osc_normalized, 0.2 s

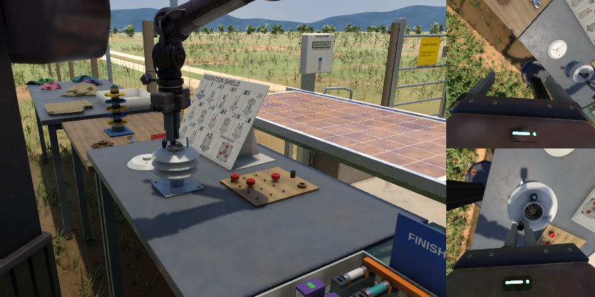R 318 -150 167, 0 0 -100, 98 -18 0, 14. L 461 317 443, 0 0 -100, 0 -100 0, 110. Base. Camera -511 -593 440, 89 32 -32, 34 -94 0

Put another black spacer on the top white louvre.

[0.000, 0.002, -0.084, 0.000, 0.000, 0.000, 0.99, 0.000, 0.000, 0.000, 0.000, 0.000, 0.000, -1.00, 0.000, 0.000, 0.000]
